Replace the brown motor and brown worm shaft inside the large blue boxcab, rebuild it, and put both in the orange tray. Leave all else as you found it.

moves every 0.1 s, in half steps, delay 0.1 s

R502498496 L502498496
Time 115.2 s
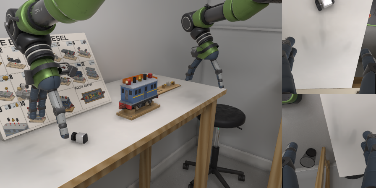C519 R560566486500600500431500572126t500425646i512574647m488574647e584483425 L443567385500600500569500428126t500575645i512426647m488426647e487481339

R502492496e496488506 L502492496e494486506
R502478496e496474506 L502478498e494474506
R502462498e496458506 L502462498e494458504
R502454498e496448506 L504456496e494448506
R502460496e496454506 L504460496e494452506
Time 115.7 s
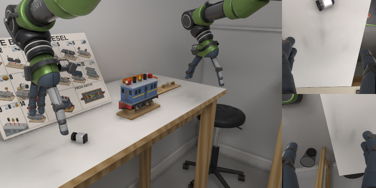C519 R560564486500600500431500572126t500425646i512574647m488574647e584480425 L443564385500600500569500428126t500575645i512426647m488426647e487478339

Re494470506 Le494468506
hold
R500496498
hold
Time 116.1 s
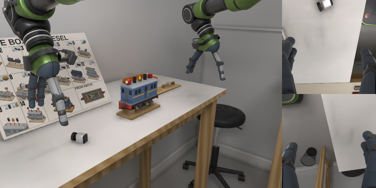C519 R560559486500600500431500572126t500425646i512574647m488574647e584475425 L443559385500600499569499428126t500575645i512426647m488426647e487473339

hold
hold
hold
B503494502
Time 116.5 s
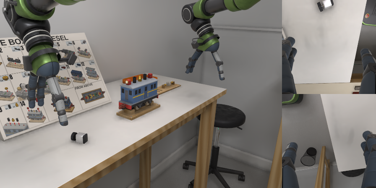C519 R560559486500600500431500572126t500425646i512574647m488574647e584475425 L443559385500600499569499428126t500575645i512426647m488426647e487473339

B508484505
B515473509
B520464512
B525455514
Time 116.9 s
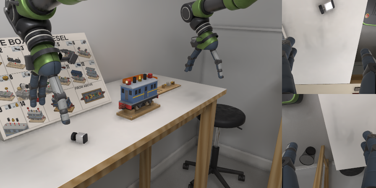C519 R559558491500600500430500571126t500425646i512574647m488574647e585475432 L444559388501600500570500429126t500575645i512426647m488426647e488472344

B528448516
B531445517
B531444518
B531445518
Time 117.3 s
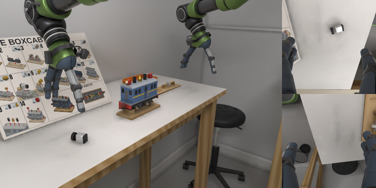C519 R559559514500600500427500568126t500425646i512574647m488574647e586475455 L448559406500600499573499432126t500575645i512426647m488426647e494472363

B529447517
B526452515
B522459513
B517469510
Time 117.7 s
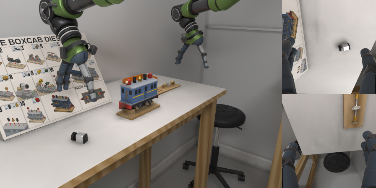C519 R556559538500600500423500564126t500425646i512574647m488574647e587475479 L451559424500600499577499436126t500575645i512426647m488426647e500473383

B512479507
B506490503
hold
hold
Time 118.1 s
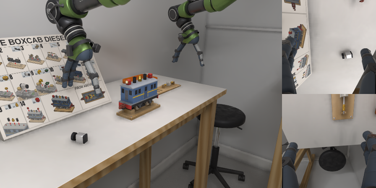C519 R554559549500600499422500562126t500425646i512574647m488574647e587476490 L452559433500600499578499438126t500575645i512426647m488426647e502473391

hold
hold
hold
hold
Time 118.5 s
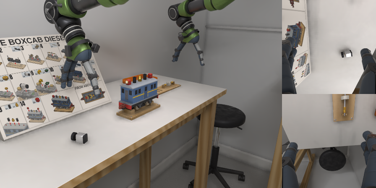C519 R554558546500600500422500562126t500425646i512574647m488574647e586475490 L452559430500600500578500438126t500575645i512426647m488426647e501473391

hold
hold
hold
R481506487510526505500 L499494510506528506500t500498500i500502500m500502500
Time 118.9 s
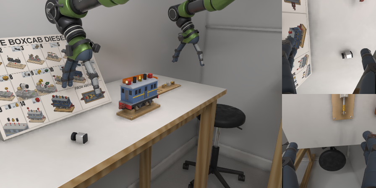C519 R554559548500600500422500562126t500425646i512574647m488574647e586475490 L452559432500600499578499438126t500575645i512426647m488426647e501473392

R461516483519552513500 L496488528513558511500t500490500i500510500m500510500
R450520467519576515500 L503480544515590513500t500488500i500512500m500512500
R451514449513588513500 L517472547511608511500t500489500i500511500m500511500
R455504425503594508500 L543464543503618508500t500489500i500511500m500511500
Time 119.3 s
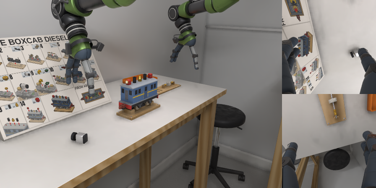C519 R548561545496600509440491580126t500425646i512574647m488574647e588478486 L451558436496600506557507418116t500567646i512434647m488434647e506476392

R458496405494596506500 L567462538494620504500t500489500i500511500m500511500
R458488383486594503500 L591464536488620501500t500489500i500511500m500511500
R455484367480592501500 L603468537486622499500t500497500i500502500m500502500
R445488359482590499500 L603478545488622499500t500483500i500513500m500513500
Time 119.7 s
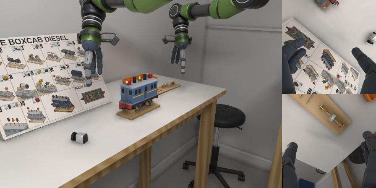C519 R540561531498599510495490599126t500425646i512574647m488574647e592487475 L461551444499600507487507401090t500554646i512447647m488447647e519484391

R435496362486590501500 L596486554494622500500t500499500i500501500m500501500
R434502376492582503500 L586492560498622498500t500483499i500513500m500513500
R441502398494570504500 L580494563500622498500t500504499i500498499m500498499
R462502434498546504500 L576494565500622496500
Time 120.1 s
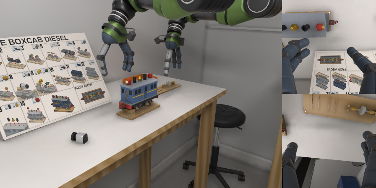C519 R530560509501600502542498591126t500425646i512574647m488574647e598494461 L477549452502600502429503430076t500546646i512453647m488453647e533490388

R484500469498522502500 L576496565502622496500i500495500m500495500
L575500567502622498500
L575506565504620500500
L566516556504608500500
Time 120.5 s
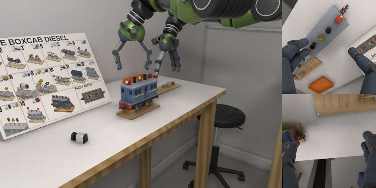C519 R524561499500600500564500577126t500425646i512574647m488574647e600496456 L492548465505600498400505508080t500549645i512452647m488452647e540493384

L555524540504590502500
L536520522504558502500
hold
L504502500
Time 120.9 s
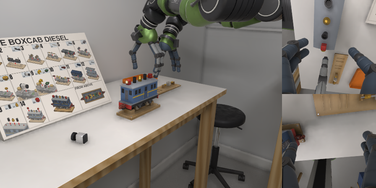C519 R524561499500600500564500577126t500425646i512574647m488574647e600496456 L502551473503600497419504559080t500549645i512452647m488452647e543494382

hold
R500500498
hold
hold
L502498496
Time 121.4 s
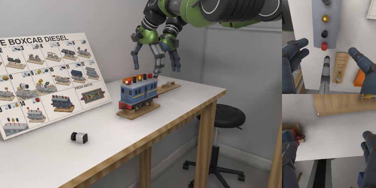C519 R524561499500600500564500577126t500425646i512574647m488574647e600496456 L503552474502600498423503564080t500549645i512452647m488452647e543494382

hold
L502498496
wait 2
B497499502
B490499506
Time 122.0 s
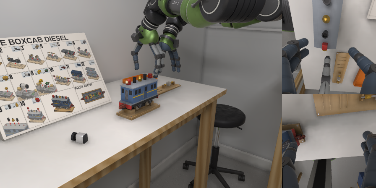C519 R524561499500600500564500577126t500425646i512574647m488574647e600496456 L503552474502600498423503564080t500549645i512452647m488452647e543494381

B485498509
L508496493500500500500 B488499507
hold
hold
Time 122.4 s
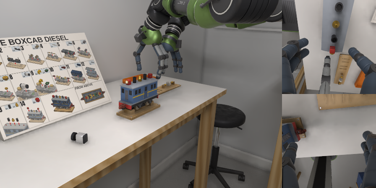C519 R526561495500600500562500578126t500425646i512574647m488574647e603496453 L506552469502600498422503562080t500549645i512452647m488452647e547495377

L490504505
hold
hold
hold
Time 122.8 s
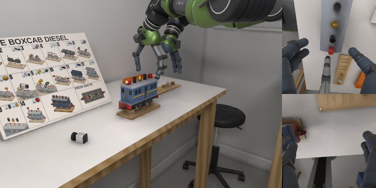C519 R525561495500600499562500578126t500425646i512574647m488574647e602496454 L505552470503600498422504562080t500549645i512452647m488452647e547494378

hold
hold
hold
hold
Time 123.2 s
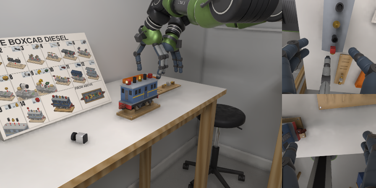C519 R526561494500600500562500578126t500425646i512574647m488574647e603496453 L506551469503600498422503562080t500549645i512452647m488452647e547494378

R490522503 L493526511t500498501i500501500m500501500
R484542503 L491550517t500495501i500504500m500504500
R484556499 L495568514t500495500
R487556493 L499570508i500504500m500504500
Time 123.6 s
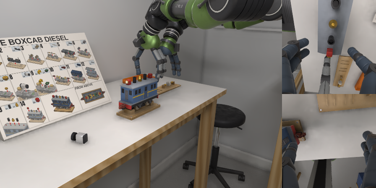C519 R524566495500600499562500578126t500425646i512574647m488574647e601495454 L504557471503600498422504562076t500546646i512453647m488453647e546494380

R491546489 L502560500t500496500i500503500m500503500
R495534488 L502544498t500488498i500510499m500510499
R495520492 L502524496t500501500i500501500m500501500
R498512494 Lt500503500
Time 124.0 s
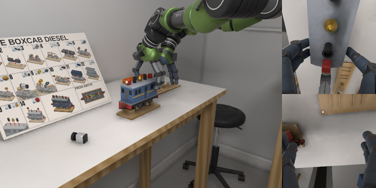C519 R522574494500600500562500578126t500425646i512574647m488574647e598494456 L504568472503600498422504562062t500538645i512460646m488460646e545492382

R500506496
L500498498
hold
hold
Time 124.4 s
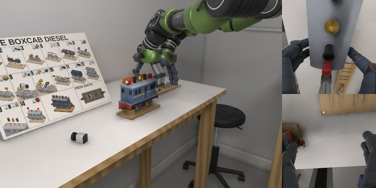C519 R522575494499600499562501578126t500425646i512574647m488574647e598494456 L505568472503600498422503562069t500544645i512457647m488457647e545492382

hold
Rt500499500
L498498498
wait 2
Rt500499499
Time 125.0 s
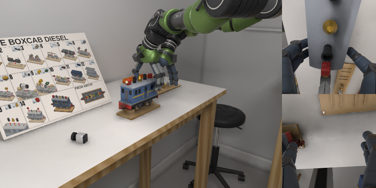C519 R522575494499600499562501578126t500425646i512574647m488574647e598494456 L504568472503600498422503562070t500544645i512457647m488457647e545492383

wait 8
Lt500497500i500502500m500502500
Lt500495500i500505500m500505500
Rt500498500
Lt500495500i500505500m500505500
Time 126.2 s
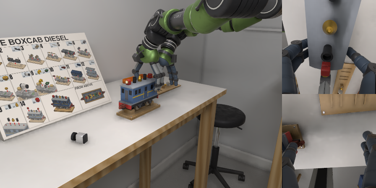C519 R522575494499600499562501578126t500425645i512574647m488574647e598494456 L504568472503600498422503562066t500542645i512458647m488458647e545492383

Lt500495500i500505500m500505500
Lt500495500i500505500m500505500
Lt500495500i500501500m500501500
Lt500495500
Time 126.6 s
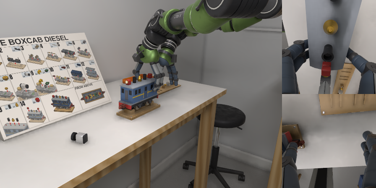C519 R522575494499600499562501578126t500425646i512574647m488574647e598494456 L504568472503600498422504562055t500535646i512463647m488463647e545492383

Rt500499499 Lt500495500
Lt500489497i500511498m500511498
Lt500475492i500523495m500523495
Rt500499499 Lt500463483i500534490m500534490
Lt500463483i500534490m500534490
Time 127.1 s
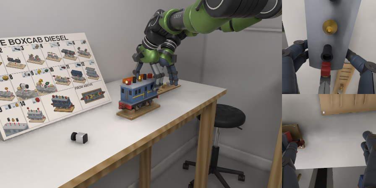C519 R522575494499600499562501578126t500425646i512574647m488574647e598494456 L504568472503600498422504562050t500531645i512464647m488464647e545492383

L500496498t500462483i500534489m500534489
L502492498t500463483i500535489m500535489
L502490498
L502486498
L500482498
L502486496
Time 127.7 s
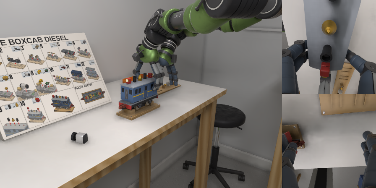C519 R522575494499600499562501578126t500425645i512574647m488574647e598494456 L504567472503600498422503562049t500531644i512464647m488464646e545492382

L502486498
L500488498
L500492498
L500494498
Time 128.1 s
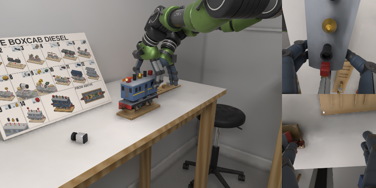C519 R522575494499600499562501578126t500425645i512574647m488574647e598494456 L504565472503600498422503562049t500531644i512464647m488464646e545493382

Rt500499500
hold
hold
R502498496t500501500i500499500m500499500 L500466498
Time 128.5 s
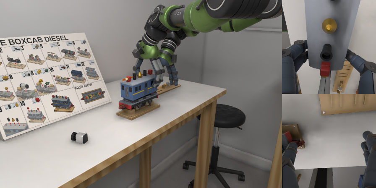C519 R522575494499600499562501578126t500425645i512574647m488574647e598494456 L504565472503600498422503562049t500531644i512464647m488464646e545493382

R502492496t500509503i500494502m500494502 L495436492500498500500
R502470496t500520505i500485504m500485504 L472420474498490500500
R500444496t500531506i500477505m500477505 L444434448498480500500
R493414490498502502500i500481504m500481504 L419468425498472500500
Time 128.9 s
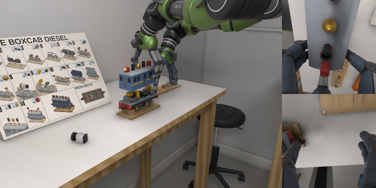C519 R522572494500600499562501578112t500436649i512565649m488565649e598494456 L501555470503600498420504560049t500531644i512464647m488464646e545493380

R486406477494500504500t500486496i500510497m500510497 L402504410498468500500
R467446452492500507500i500517495m500517495 L393526405498466500500
R449498431492500507500t500477494 L393534403498464502500
R447538431492500505500 L393534405498464502500
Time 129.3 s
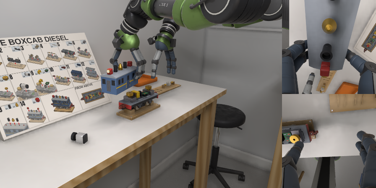C519 R518560489497600496562505578116t500433648i512567648m488567648e600495453 L484555455504600498410504543049t500531644i512464647m488464646e542495375

R458548445 L393532405498462502500
R478534467496500502500 L391532405496462500500
L394530407496460502500
L394532407498462502500
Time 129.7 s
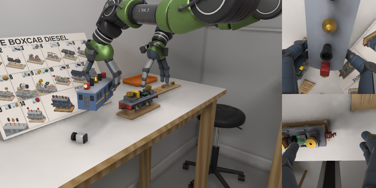C519 R511567480495600493562508578126t500428645i512571647m488571647e596494452 L464562438504600498402505520049t500531644i512464647m488464646e537495372

L395532405498462502500
L393532405498464500500
L396532407498466500500
L404542414498468500500
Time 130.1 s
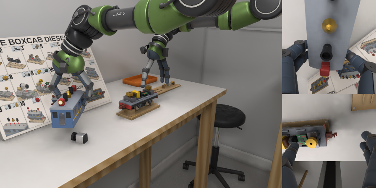C519 R511567480495600493563509578126t500428645i512571646m488571646e597494452 L447567424505600498400505500049t500531644i512464647m488464646e527492372

L419552425498472502500
L447554449498480502500
L472550474498488502500
L493536490
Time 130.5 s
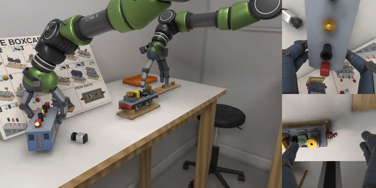C519 R510567480495600493563509578126t500428645i512571646m488571646e597494452 L430578410505600498402505481049t500531644i512464647m488464646e513485374

L502522498
hold
L504500500
hold
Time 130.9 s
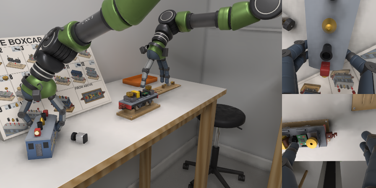C519 R511567480495600493562509578126t500428645i512571646m488571646e597494452 L429582410505600498402504480049t500530644i512464647m488464646e508480376

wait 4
R504498500
hold
hold
hold
L504500500t500472490i500527493m500527493
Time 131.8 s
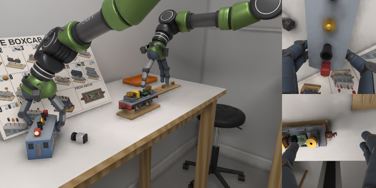C519 R511567480495600493562509578126t500428645i512571646m488571646e597494452 L429582410505600498402504480049t500530644i512464647m488464646e508480376

L504502500t500490498i500509499m500509499
Lt500501500i500499500m500499500
Lt500502500i500498500m500498500
L502498498t500503500i500497500m500497500
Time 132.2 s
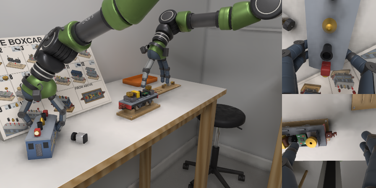C519 R511567480495600493562509578126t500428645i512571646m488571646e597494452 L429582410505600498402504480051t500532645i512463647m488463647e507480377

L502490498t500503500i500496500m500496500
L502460498t500513501i500490500m500490500
L504426500i500492500m500492500
L515390507500504500500t500509501i500496500m500496500
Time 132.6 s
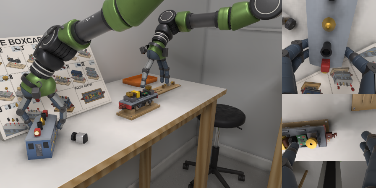C519 R511567480495600493563509578126t500428645i512571646m488571646e597494452 L429579410505600498402504480066t500540645i512457647m488457647e509482376

L531378518500508500500
L563408544500516498500t500501500
L593452572500524498500
L614488589500530498500
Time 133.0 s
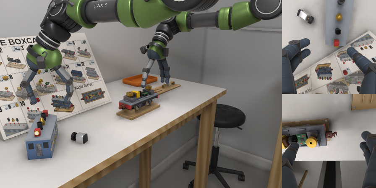C519 R511567480495600493562509578126t500428645i512571646m488571646e597494452 L436561414505600498401504486074t500546646i512454647m488454647e521489371

L621502596502534498500
L623506594502534498500
L623508594502536498500
L622508592502536498500
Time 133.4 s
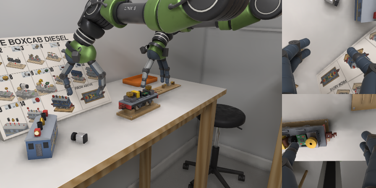C519 R511567480495600493562509578126t500428645i512571646m488571646e597494452 L457561431505600497400505506074t500546646i512454647m488454647e532494371

L620508592502536498500
L620510592502534496500
L616508592502530498500
L606506581500524498500
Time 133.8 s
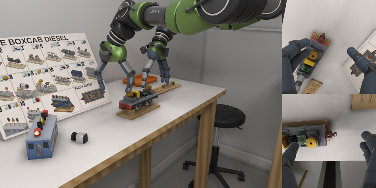C519 R511567480495600493562509578126t500428645i512571646m488571646e597494452 L479563447505600496404506528074t500546646i512454647m488454647e540495372

L587504566500520498500
L555502540
hold
L508500501
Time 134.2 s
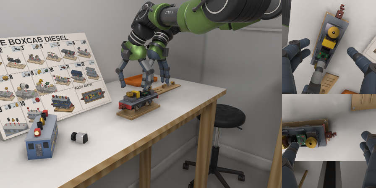C519 R511567480495600493562509578126t500428645i512571646m488571646e597494452 L493564458505600495408507538074t500546646i512454647m488454647e543494377

hold
hold
R502510498t500497500i500503500m500503500 L500500498t500496500i500504500m500504500
R502522500 L500504498t500488500i500512500m500512500
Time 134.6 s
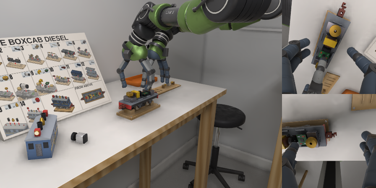C519 R511567480495600493562509578126t500428645i512571646m488571646e597494452 L493564458506600495408507538074t500546646i512454647m488455647e544494377

R502526500500498502500 Lm500512500
R502520500 L500506498t500488500i500512500m500512500
R502516500 L500504498t500496499i500503499m500503499
R502514500 L502506498t500483496i500513498m500513498
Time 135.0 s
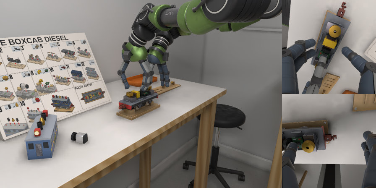C519 R511571480494600493562509578126t500425645i512574646m488574646e596494453 L493565459506600495408507538052t500535646i512465647m488466647e543494377

R502512500 L502512498t500498500i500501500m500501500
R504514500 L502522498502500500500t500485496i500512498m500512498
R506516500t500501501 L500524498t500505502i500499501m500499501
R506518500 L500520500
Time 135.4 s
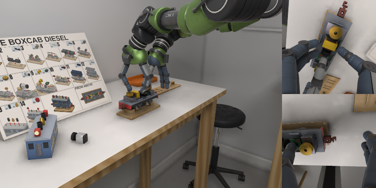C519 R511573480493599492562510578126t500422644i512574646m488574646e595493454 L494568458506600496408507538032t500523643i512474646m488474645e543494377

R506516500t500504502 L500512500
Rt500506503
Rt500508504
Rt500509504
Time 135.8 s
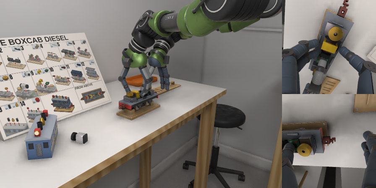C519 R511574481492599491561512578126t500419643i512574646m488574646e595493454 L493570459506600496408507538040t500529646i512472647m488472646e543494378

Rt500511505
Rt500512505 Lt500490500i500509500
Rt500512505 Lt500489500i500516500
Rt500513505 Li500516500
Rt500513505
Rt500514505 Lt500496499i500514498
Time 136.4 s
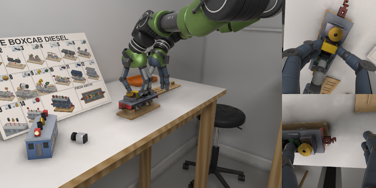C519 R511574480492599491561512578126t500421644i512574646m488574646e595493454 L493570458506600496408507538028t500522646i512480647m488472647e543494378

Rt500514505 Lt500494498i500519495
Rt500515505 Lt500492498
Rt500515506 Lt500490497i500518495
Rt500515506 Lt500488496
Rt500515506 Lt500486495
Rt500516506
Rt500517506
hold
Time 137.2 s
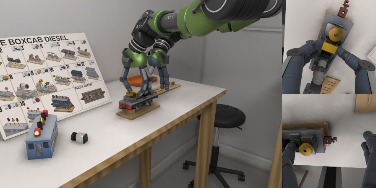C519 R511573480491599491561513578126t500423644i512574646m488574646e595493454 L493570458506600496408507538026t500520646i512482650m488472647e543494378

Rt500517506
Rt500518506
L500498500
L500496500
Rt500518506 L500494500
L500492500
Rt500519506 L500488500
Rt500519507 L500486500
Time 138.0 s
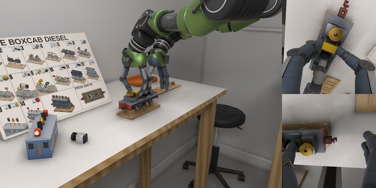C519 R511573480491599490561513578126t500424645i512574646m488574646e595493454 L493569458506600496408507538025t500519645i512482650m488472647e543494378

hold
hold
hold
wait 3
L502500502
